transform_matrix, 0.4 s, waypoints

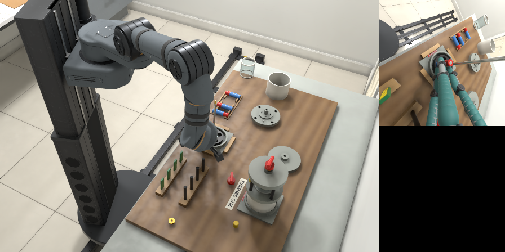R 419 -87 76, 6 70 -71, 6 71 71, 22. Base. Camera 482 -1013 1070, -9 69 -72, 99 13 0
matrix: -0.996 0.061 0.058 0.419 0.084 0.706 0.703 -0.087 0.002 0.705 -0.709 0.076; gripper: 0.022
base: 0.000 0.000 0.000

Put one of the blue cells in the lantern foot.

matrix: -0.996 0.055 0.064 0.419 0.084 0.705 0.704 -0.087 -0.006 0.707 -0.707 0.072; gripper: 0.020
